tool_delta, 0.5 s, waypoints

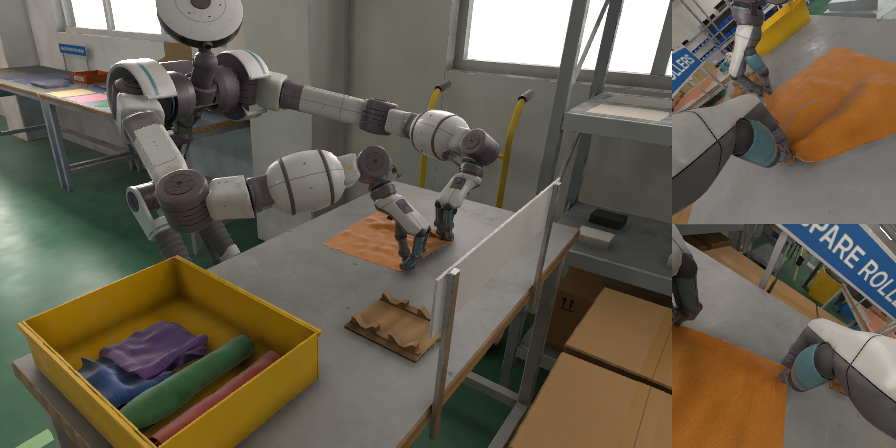R 181 587 1055, -1 100 0, 69 0 -73, 0, tips 19 58 151, 26 70 156, 5 59 154. L 312 590 1220, 0 100 0, 60 1 80, 0, tips 21 -53 154, 28 -71 155, 5 -62 154. Base. Camera 1465, 0 42 91, 100 -1 0

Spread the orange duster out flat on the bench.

R499505501500500500521t502476502i503511499m500521501 L499505502500500500524t501520499i502485499m501481500 B500500500
